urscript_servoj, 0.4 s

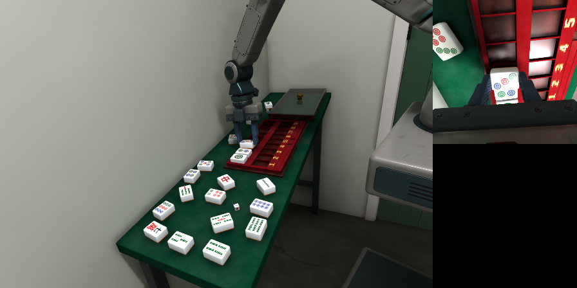R joints -20 48 -12 100 24 41 65, 551 119 46, -12 9 -99, -95 -29 9, 45. Torso joints 540. Camera 52 693 421, 68 -59 -44, -70 -70 -14
servoj([-0.3433, 0.8372, -0.2097, 1.7435, 0.4114, 0.7165, 1.1391])
rq_move(151)
set_torso([0.540])

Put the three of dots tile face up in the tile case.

servoj([-0.3687, 0.8421, -0.2239, 1.7613, 0.4054, 0.6629, 1.1528])
rq_move(173)
